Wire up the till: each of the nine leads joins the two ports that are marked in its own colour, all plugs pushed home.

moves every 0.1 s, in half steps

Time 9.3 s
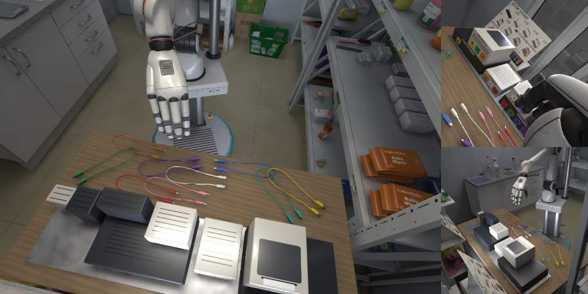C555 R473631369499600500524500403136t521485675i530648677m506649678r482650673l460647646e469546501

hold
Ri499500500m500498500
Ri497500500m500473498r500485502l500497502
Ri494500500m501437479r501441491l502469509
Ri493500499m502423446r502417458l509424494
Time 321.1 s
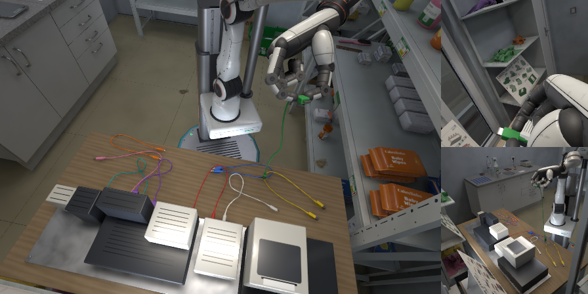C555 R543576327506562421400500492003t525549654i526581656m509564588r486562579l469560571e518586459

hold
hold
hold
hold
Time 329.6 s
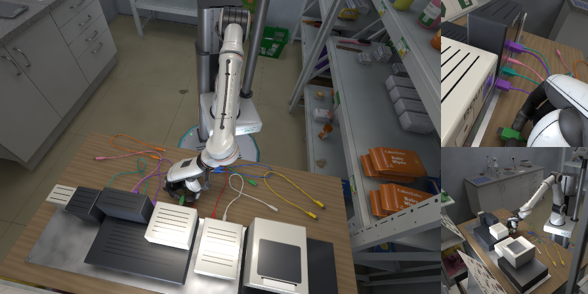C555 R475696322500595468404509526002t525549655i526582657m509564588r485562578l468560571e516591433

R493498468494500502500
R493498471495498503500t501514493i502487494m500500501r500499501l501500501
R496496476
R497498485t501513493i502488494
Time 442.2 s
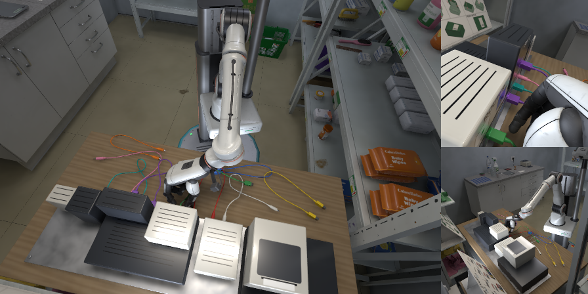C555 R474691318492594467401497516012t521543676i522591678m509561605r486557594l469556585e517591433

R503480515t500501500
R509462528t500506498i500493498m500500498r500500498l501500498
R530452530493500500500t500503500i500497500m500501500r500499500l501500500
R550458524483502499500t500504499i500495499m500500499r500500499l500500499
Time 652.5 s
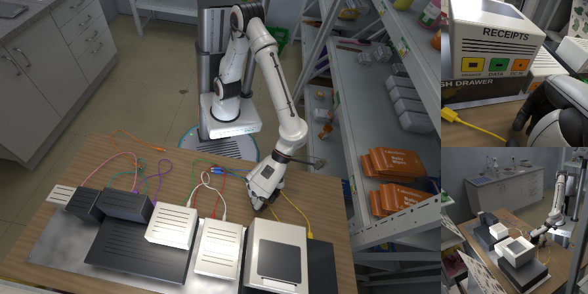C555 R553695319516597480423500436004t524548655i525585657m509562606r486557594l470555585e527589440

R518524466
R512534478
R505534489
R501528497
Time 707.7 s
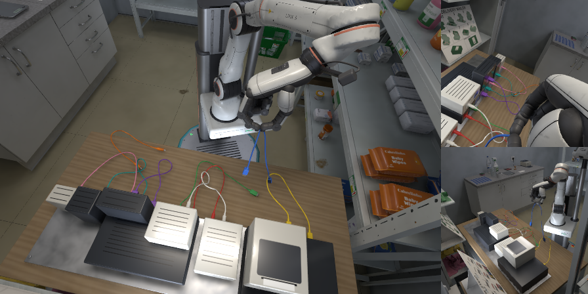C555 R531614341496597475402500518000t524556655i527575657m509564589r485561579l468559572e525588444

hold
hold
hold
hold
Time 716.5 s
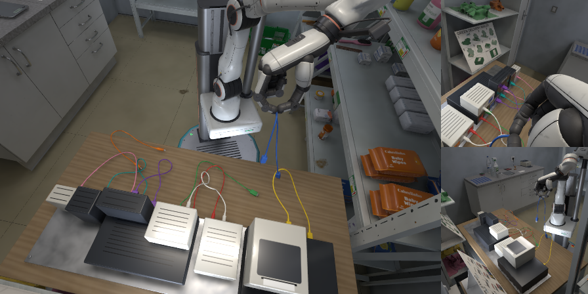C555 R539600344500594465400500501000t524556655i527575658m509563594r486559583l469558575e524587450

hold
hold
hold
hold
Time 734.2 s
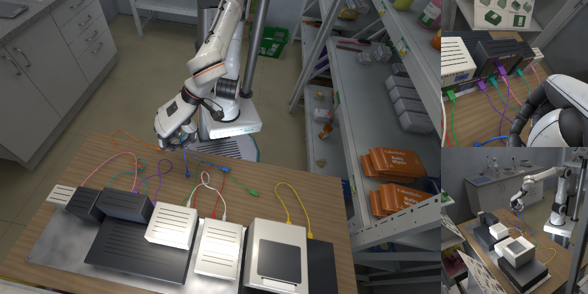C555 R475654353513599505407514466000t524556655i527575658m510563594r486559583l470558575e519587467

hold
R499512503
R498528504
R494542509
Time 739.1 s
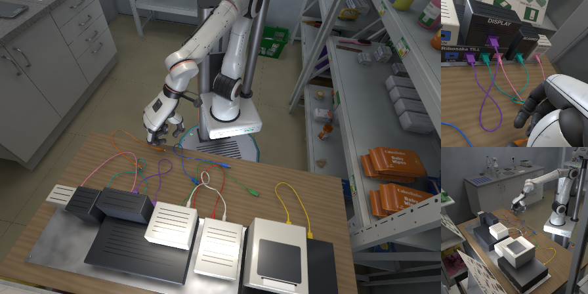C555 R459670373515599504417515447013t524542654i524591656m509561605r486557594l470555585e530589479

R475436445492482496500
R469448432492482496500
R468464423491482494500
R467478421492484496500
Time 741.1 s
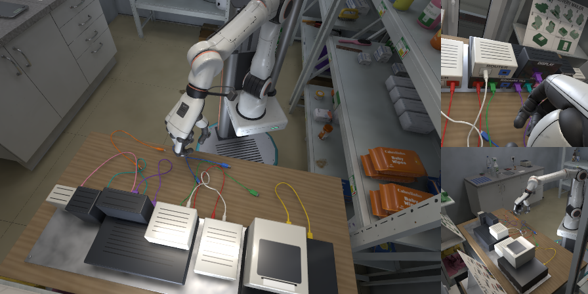C555 R488659356519598500430514430013t524542654i524591656m509561605r486557594l470555585e554586466

B501515500
hold
hold
hold
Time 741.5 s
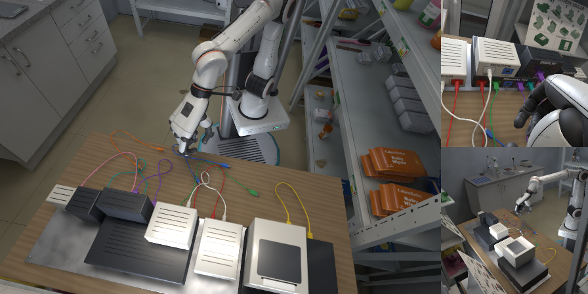C555 R489659356519598500430514430013t524542654i524591656m509561605r486557594l470555585e558586467

hold
hold
R500506500e500506500
R500520500e500520500
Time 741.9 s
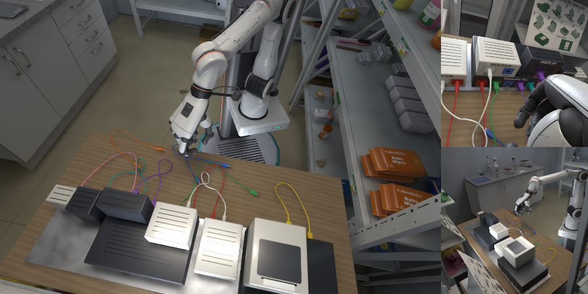C555 R489660356519598500430514430013t524542654i524591656m509561605r486557594l470555585e558587467

R501536502e500534500
R501546502e500542500
R501550502e500544500
R500544500e500542500
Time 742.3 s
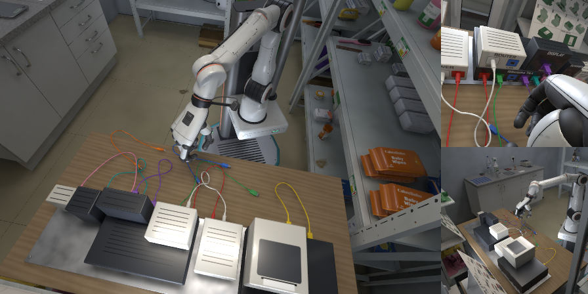C555 R489670357520598500430514430013t524542654i524591656m509561605r486557594l470555585e558595467

R500534500e500542500
R500516500e501530502
hold
hold
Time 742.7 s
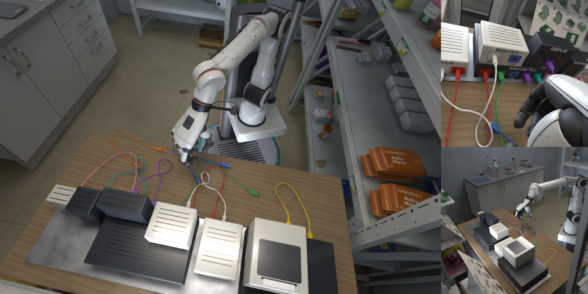C555 R489673356519598500430514430013t524542654i524591656m509561605r486557594l470555585e558601467

hold
hold
R489512495496494498500
R476524489491486497500
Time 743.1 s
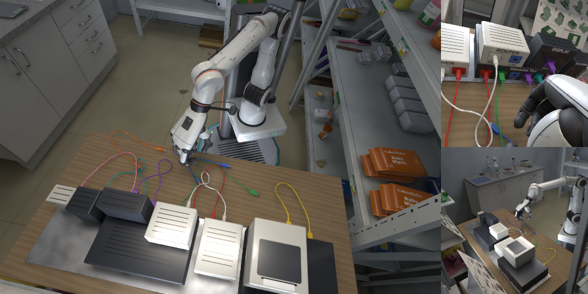C555 R488675356520598499432513427013t524542654i524591656m509561605r486557594l470555585e557601466

R466534485486478493500
R464534486483476492500
R463536484480474492500
R466538485480474492500
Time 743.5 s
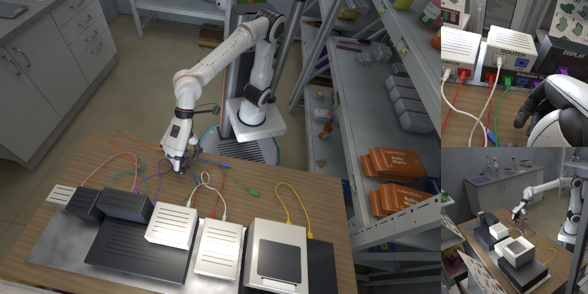C555 R480683352527596492448508415013t524542654i524591656m509561605r486557594l470555585e551601460

R466544485480474492500
R467550486481476493500
R478550493485486496500
R493542497
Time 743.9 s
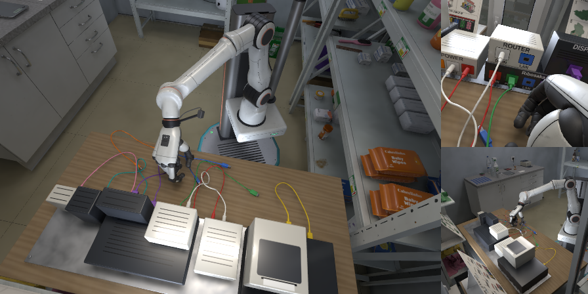C555 R475693349533594487461501408013t524542654i524591656m509561605r486557594l470555585e540604453

R500522500497500499500
R503506501
hold
hold
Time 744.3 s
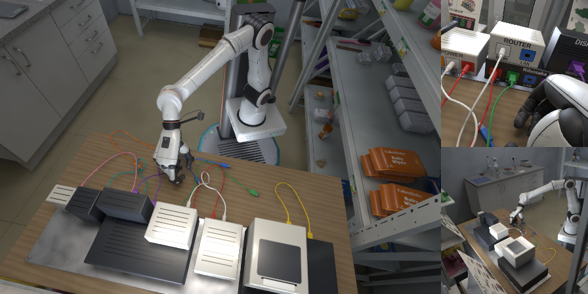C555 R475695349533593486461500408013t524542654i524591656m509561605r486557594l470555585e539604452

R501496512501508502500t500502500i500497500
R499494524502518503500t500504500i501495500
R499492532503526505500t500504500
R501492533506530506500t500503500i500497500
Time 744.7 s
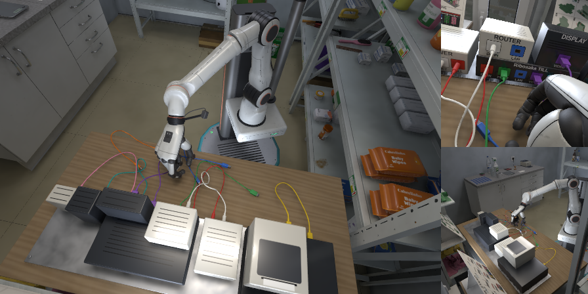C555 R475694354529594483448501415007t524545654i525587657m509561605r486557594l470555585e545602457

R502492532506532506500t500502500i500498500
R502494532506532506500t500499499i500498499m500501500
R501494531507532507500t501502499i501495498m500501497r500501497l500501497
R500494529507532507500t500499500i500499500m499500500r499500500l501500500
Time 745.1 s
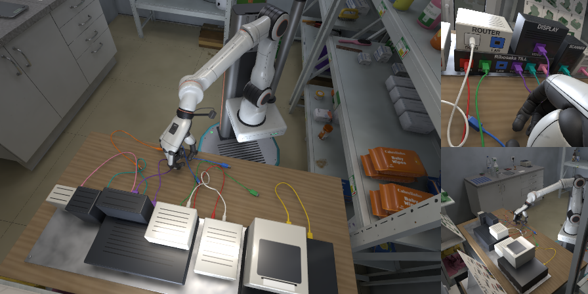C555 R475693361520596481429501430005t525547654i526584655m509562604r486558592l470556583e555601464

R501494531506532506500t500502500i500498500m499500500r500500499l500500499
R501496531508532504500t500501501i500502501m500500502r500500502l500499502
R501496533509532506500r500500501l500500501
R499498534507532507500
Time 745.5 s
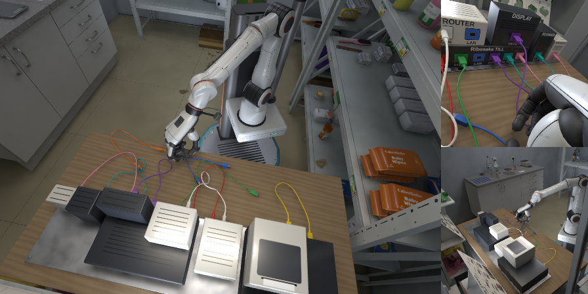C555 R474692368513597480414501449005t525548655i526585656m509562605r486557594l470555585e562601471

R499506527504522507500
R499514517504512502500
R500514507
hold
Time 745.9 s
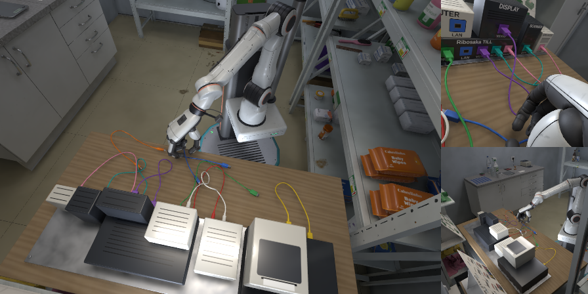C555 R474694371510598481410500456005t525548655i526585656m509562605r486557594l470555585e564601473

R501500502501500502500
hold
hold
R501502487
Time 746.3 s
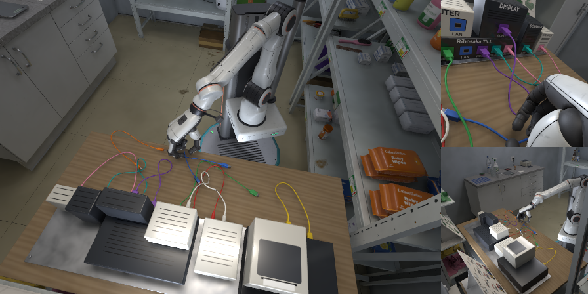C555 R474694371509598481410500457005t525548655i526585656m509562605r486557594l470555585e564601474

R502506474
R504512463
R507518459
R507528467
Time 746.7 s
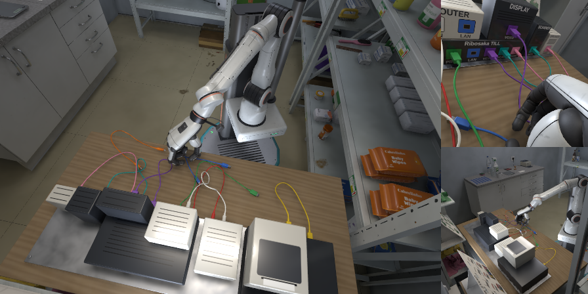C555 R475698363509598482410500456005t525548655i526585656m509562605r486557594l470555585e560601469

R504538481
R503536493
R502526499
hold
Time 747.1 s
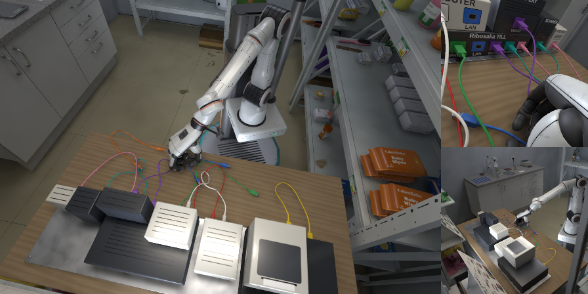C555 R475704361509598481410500456004t525548654i526585656m509562605r486557594l470555585e557601466

R501506502i499500500
Rt499500501
hold
Rt499502501i500498501
Rt499504501i500496501
Rt500504501
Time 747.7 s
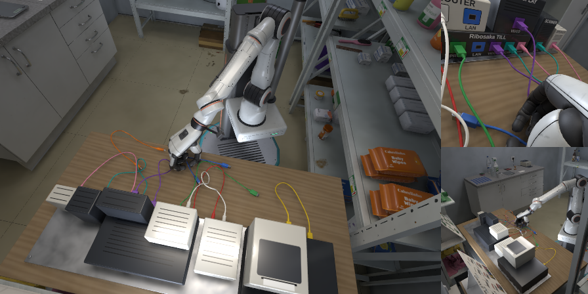C555 R475704361509598481410499456000t524551654i525583657m509562605r486557594l470555585e557601466

Rt500503500i501495500
R501506502t500503500i501495500
Ri501495500
Rt500502501i500496501
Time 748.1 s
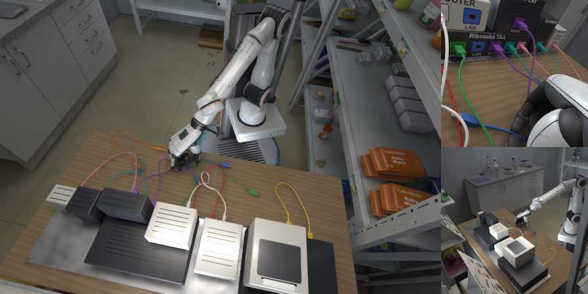C555 R475704361509598481410499456000t525554654i527577656m509562605r486557594l470555585e557601466

Rt500503501i500496501
Ri500495500
Rt500504500i501495499
Rt500501499i500498499
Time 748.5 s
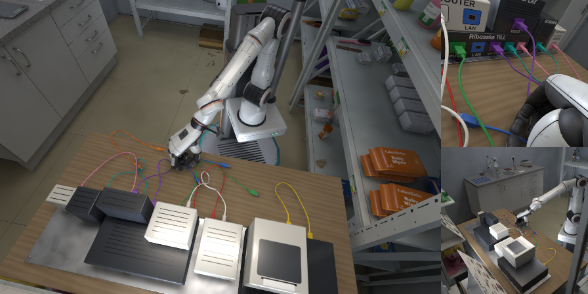C555 R475704361509598481410499456000t525554655i527575657m509562605r486557594l470555585e557601466

Rt500504498i501496497m500500498r500500498l500500498
Rt500506497i501494496m500499495r500500496l501500496
Rt500507497i501493496r500500496l501501496
Ri501493497m500500495r500500496l501501496
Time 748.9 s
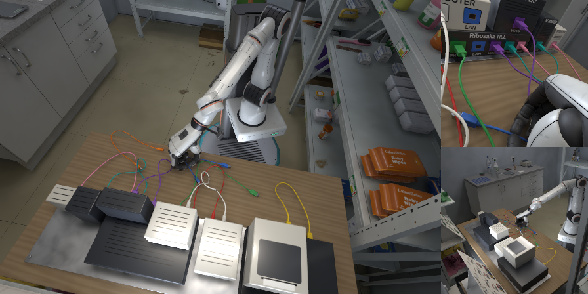C555 R475704361509598481410500456000t525555653i527574656m509561601r486557590l470556581e557601466

Rm500500495r500500496l501501496
Rr500501496
Rm500500496r500501496l500501497
Rm500500496r500501496l500501497
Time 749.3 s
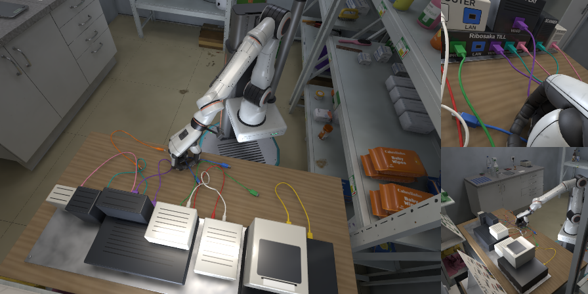C555 R475704361509598481410500456000t525555654i527574656m510562595r486558585l470557576e557601466

R501502502m500500496r500501496l500501497
R501492502502494499500m500501496r500501496l500501497
R498480501502486499500r499501497
R486470500500478500500t501505498i501495497m500502498r499502498l500501498
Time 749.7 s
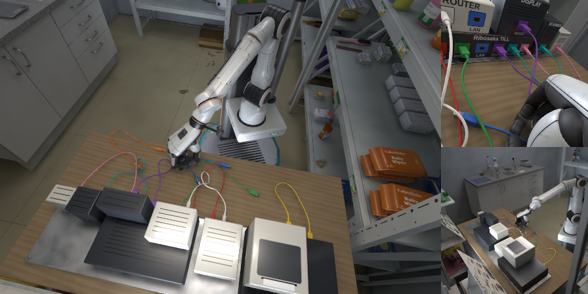C555 R475702361510598482413500450000t525555654i527574656m510563591r486559580l469559573e557601466

R475466502500474500500t500504499i500496498m500502498
R468468502500472500500i501496498r500502499
R462470501497470499500t500505498i501495497
R467480501497476499500t500506498i501494497
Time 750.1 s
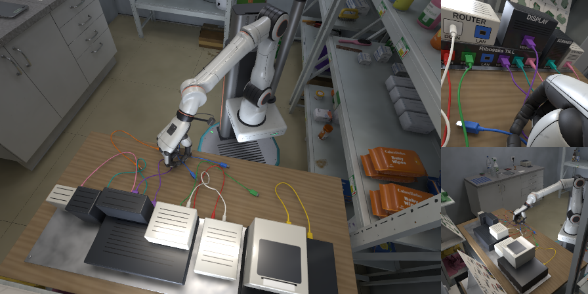C555 R468695362514598485425500434000t525555654i527574657m510564589r486561579l469559572e554601464

R477486501500484500500t500507497
R489492502500492500500
Rt500505498
Rt501503499i501496498
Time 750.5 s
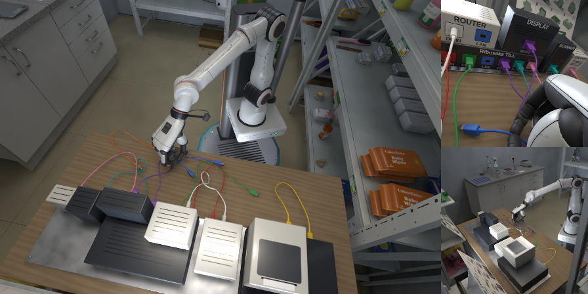C555 R465694362515598485429500430000t524555654i527574657m510564589r486561579l469559572e552601462

Rt500503499i500497499m500499502r500500501l501500501
Rm499499503r500500502l501499502
Ri501497498m499499503r500499503l501499503
Rm500500503
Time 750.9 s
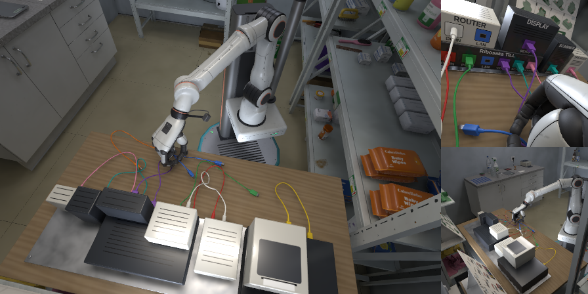C555 R465694362515598485429500430000t524555655i527574657m509563592r486560582l469558574e552601462

Rm500500502
hold
R496506505499492498500
R491514511497480495500
R484520516494472494500i500496498
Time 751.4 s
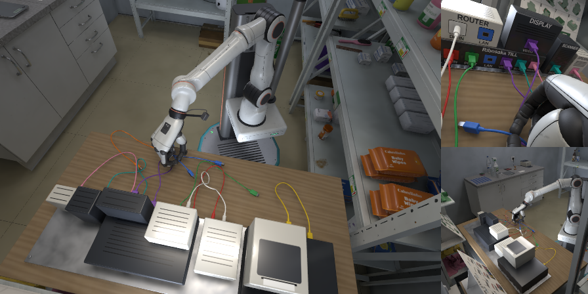C555 R465696363517597486434501425000t525555655i527575657m509563593r486560583l469558575e550602461

R482520517493468493500t500504498i500495498m500500499
R486512512494478494500t501505498i501495497m500500498r499501498l500500499
Ri501494497m500501497l500501498
R501498502499498498500t500506497r500501497
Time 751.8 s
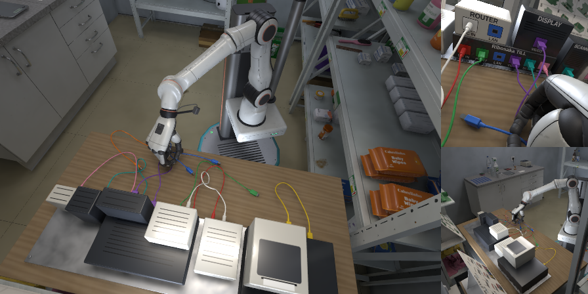C555 R462699365523596485446500416000t525555655i527574657m509563591r485560581l469559574e543603458

Rr500501498
Rt501503498i501496498
Rm500499501r500500501l501499501
Rt500501499i500499499m500499502r500499502l501499502
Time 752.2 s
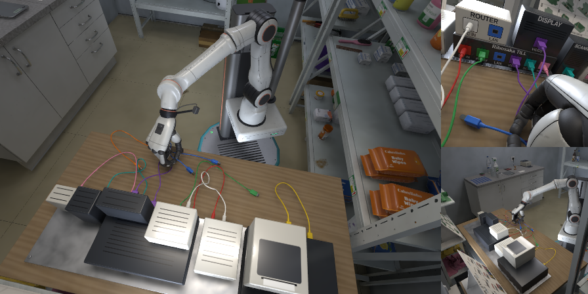C555 R462699365523596485447500416000t525555654i527574657m509564590r486561580l469559573e543603458

Rt500496500i499507500m500499507r500499502l501498505
Rt500490500i498514500m500496509r500497509l502496506
Rt500489500i498514499m500499510r500498506l501498508
Ri499510500m500500507
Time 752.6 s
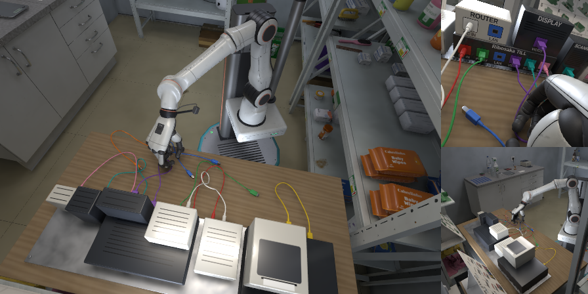C555 R462699365523596485446500416006t525546654i525587657m509560600r486558588l470555580e543603458

Rm500502505r500500503l500501504
Ri500501500l500500503
Rr500500503
Rr500500503
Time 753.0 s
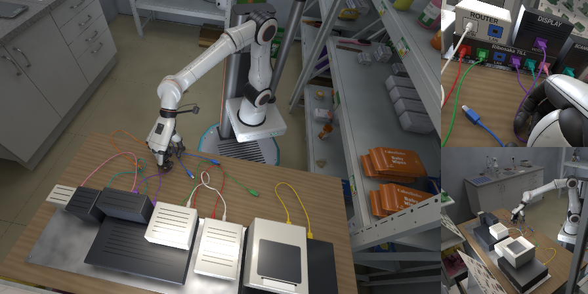C555 R462699365523596485446500416013t524542654i525591656m509562605r486558592l469556585e543603458

hold
hold
R505490504498504497500
R509478506493510493500
R516468509489516488500
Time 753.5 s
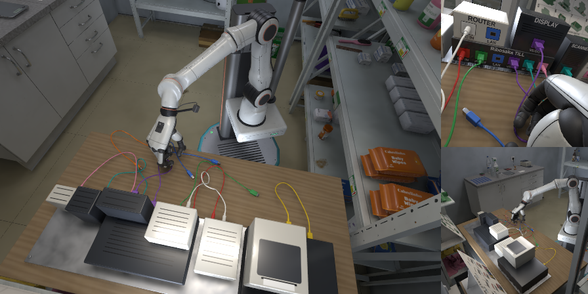C555 R463697366525595482444500417013t524542654i525591656m509562605r486558593l470556585e545602459

R523466509487520484500
R531468506486520483500
R533472502487520484500
R529480500491516487500
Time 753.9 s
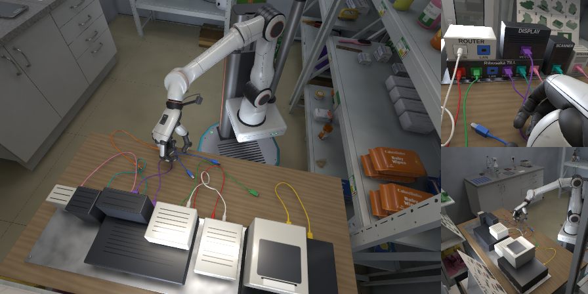C555 R469690366532589469432499427013t524542654i525591656m509562605r486558593l470556585e552601464

R521488498493510490500
R512494499
hold
hold
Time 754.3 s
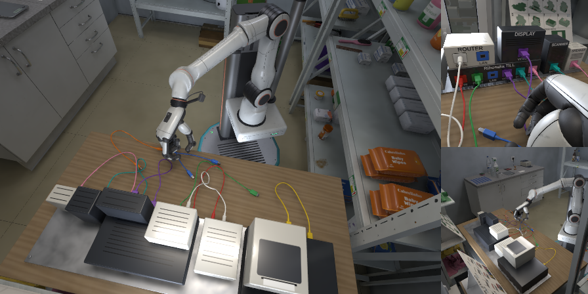C555 R472688366534587464428500430013t524542654i525591656m509562605r486558593l470556585e555601465

hold
Rt500499502i499502503
Rt500491511i497513514
Rt499471521i496534521
Rt498453519i496547515
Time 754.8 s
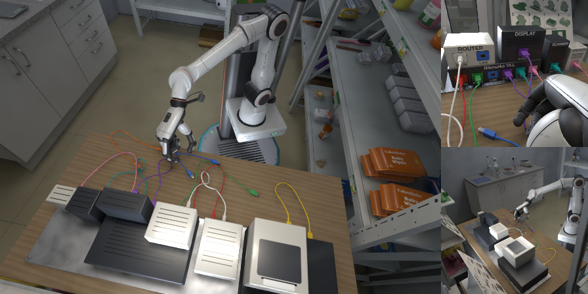C555 R472688366534587465428500430033t524531667i521608672m509562605r486558593l470556585e555601465

Rt500455508i500539504
Rt498473500
Rt499488498i502508499
hold
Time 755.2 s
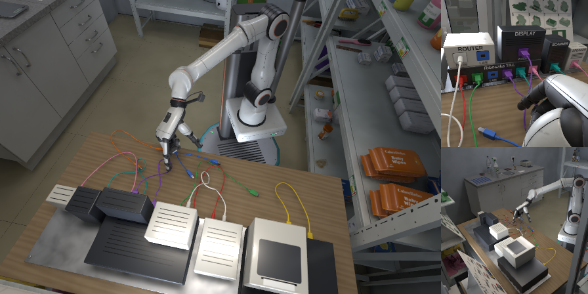C555 R472688366534587465428500430098t522486676i521648676m509562605r486558593l470556585e555601465

hold
hold
Rt499506501i499495501
Rt499511501i499490501
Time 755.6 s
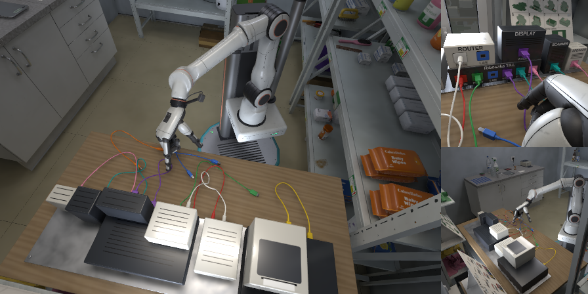C555 R472688366534587465428500430096t522486676i522645677m509562605r486558593l470556585e555601465

Rt500513501i500488501
Rt500512500i500491499
Rt500512500i500491499
Rt500512500i500489500
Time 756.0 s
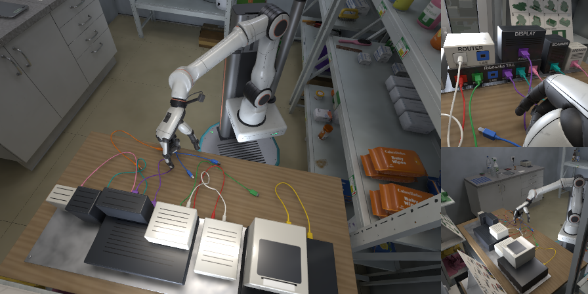C555 R472688366534587465428500430072t521503677i521630678m509562605r486558593l470556585e555601465

Rt500512500i500487500
Rt500511500i500487500
Rt500510500i500488500
Rt500510500i500488500
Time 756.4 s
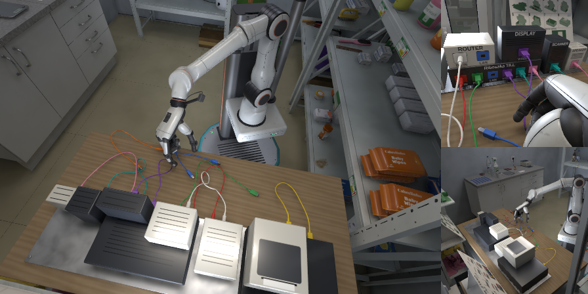C555 R472688366534587465428500430050t521517677i521614678m509562605r486558593l470556585e555601465

Rt500509500i500488500
Rt500509500i500488500
Rt500509500i500488500
Rt500510500i500488500
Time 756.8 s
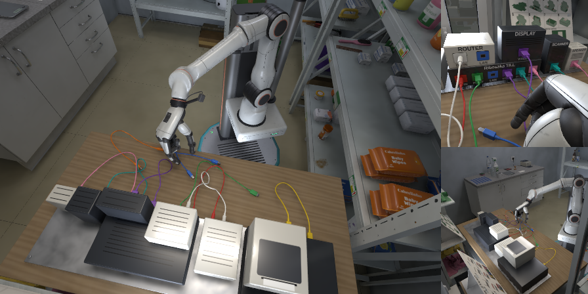C555 R472688366534587465428500430031t521529677i521599678m509562605r486558593l470556585e555601465

Rt500511500i500489500
Rt500511500i500495500
Rt500500499
Rt500503499i501494499m500500499r500500499l501500498
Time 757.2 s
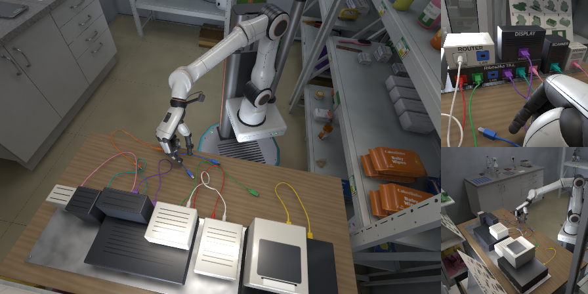C555 R472688366534587465428500430015t522540677i522590678m509562605r486558593l470556585e555601465

Rt500502500i500499500m499500501r500499500l501500500
hold
Rt500503500r500500501
Rt500501500i500499500
Rt500505499i501494499m500500497r500501498l500500498
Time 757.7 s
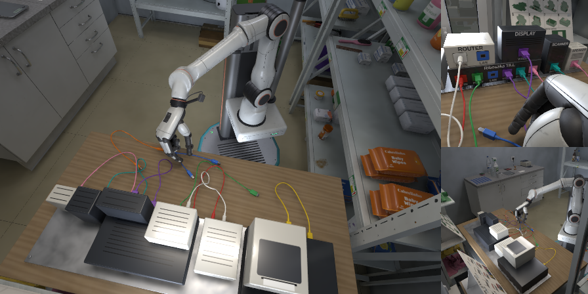C555 R472688366534587465428500430011t522542676i522588678m508562606r486557594l470556585e555601465

Rt499500500i500499500m500499500r499500500l500500499
Rt499501500i499502500m500500501r500500501
Rl500500501
hold
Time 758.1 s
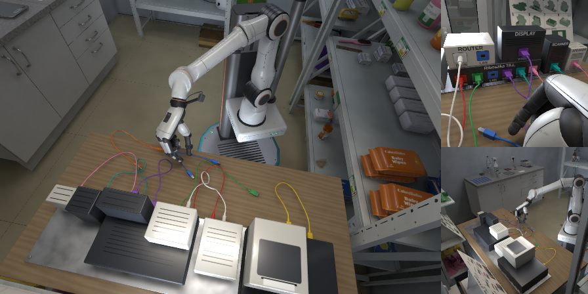C555 R472688366534587465428500430010t521544676i522587678m509562606r486557594l470556584e555601465

R504500492
R510504479i500501500
R514508467501502502500
R518510462
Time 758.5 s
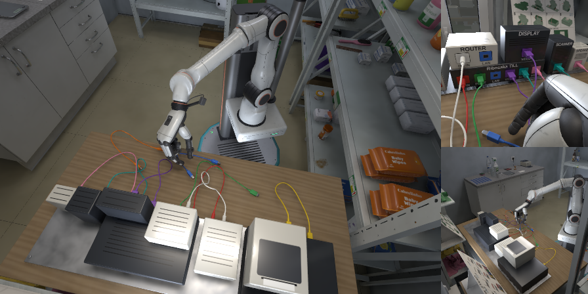C555 R473689363534587465428500430010t521544676i522587678m509562606r486557594l470556585e554601465

R519514461i500501500
R517524464501502502500
R511530473
R507530488
